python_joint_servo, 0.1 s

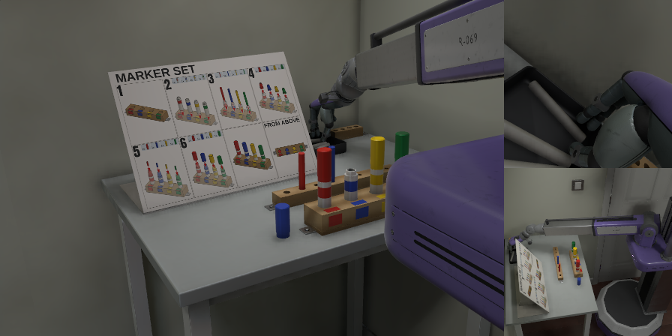R joints 18 77 319 28 -35 -38, 935 -209 29, 17 1 -99, 98 7 17, 23, tips 15 27 122, 24 65 123, 6 65 123, -8 31 78, -18 32 70. Torso joints 651. Base. Camera -248 502 425, 87 -37 -33, -41 -91 -5
arm.servo_j([0.306, 1.340, 0.319, 0.486, -0.613, -0.669])
arm.gripper.move(0.023)
arm.move_thumb(0.015, 0.027, 0.122)
arm.move_index(0.024, 0.065, 0.123)
arm.move_middle(0.006, 0.065, 0.123)
arm.move_ring(-0.008, 0.031, 0.078)
arm.move_little(-0.018, 0.032, 0.070)
torso.move(0.651)
base.move(0.000, 0.000, 0.000)

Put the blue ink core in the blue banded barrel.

arm.servo_j([0.306, 1.343, 0.318, 0.484, -0.616, -0.666])
arm.gripper.move(0.022)
arm.move_thumb(0.015, 0.029, 0.122)
arm.move_index(0.024, 0.065, 0.124)
arm.move_middle(0.006, 0.066, 0.123)
arm.move_ring(-0.008, 0.032, 0.077)
arm.move_little(-0.018, 0.032, 0.071)
